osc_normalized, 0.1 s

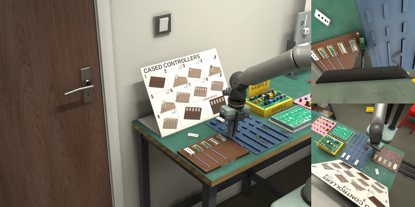R 394 137 39, -1 11 -99, -18 -98 -10, 6. Camera -548 1130 857, 74 -50 -45, -56 -83 -2

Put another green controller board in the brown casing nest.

[-0.009, 0.128, 0.000, -0.052, -0.033, 0.091, 0.99]
